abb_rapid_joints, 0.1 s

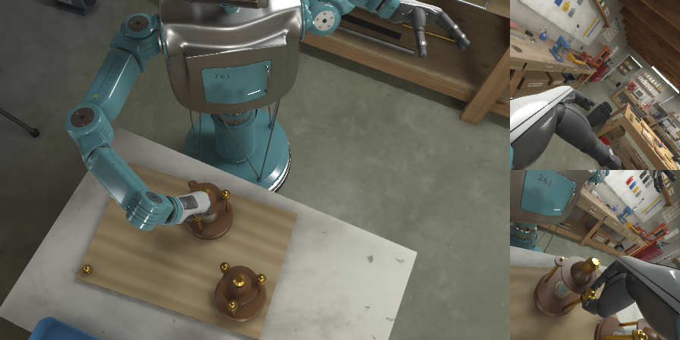R joints 104 33 -83 65 124 -89 -72, 553 -162 171, 0 0 -100, -29 96 0, 8, tips 15 30 125, 15 63 125, 6 44 70. L joints 39 133 19 134 -102 93 3, 382 424 499, 96 22 -15, 25 -94 23, 96, tips 15 12 123, 21 -106 124, 4 -106 125. Torso joints 250. Camera 1025 -99 1437, -41 7 -91, 16 99 0
T_ROB_R: MoveAbsJ [103.9,33.0,-82.9,65.4,124.4,-88.5,-71.7], vmax, fine, tool0;
T_ROB_R: g_MoveTo 8.4;
T_ROB_R: Set_thumb [15.2,29.8,124.6];
T_ROB_R: Set_index [15.3,62.9,125.0];
T_ROB_R: Set_middle [6.0,43.6,70.2];
T_ROB_L: MoveAbsJ [38.6,132.8,19.2,134.4,-102.2,93.2,2.9], vmax, fine, tool0;
T_ROB_L: g_MoveTo 96.0;
T_ROB_L: Set_thumb [15.1,11.9,123.1];
T_ROB_L: Set_index [21.2,-105.6,124.3];
T_ROB_L: Set_middle [4.1,-106.2,125.3];
Set_torso [250.3];

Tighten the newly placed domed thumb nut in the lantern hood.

T_ROB_R: MoveAbsJ [105.3,43.1,-85.1,83.5,116.0,-69.9,-40.4], vmax, fine, tool0;
T_ROB_R: g_MoveTo 0.0;
T_ROB_R: Set_thumb [16.1,42.6,121.3];
T_ROB_R: Set_index [16.7,51.8,121.8];
T_ROB_R: Set_middle [6.0,43.6,67.2];
T_ROB_L: MoveAbsJ [38.6,132.7,19.2,134.2,-102.2,93.2,2.8], vmax, fine, tool0;
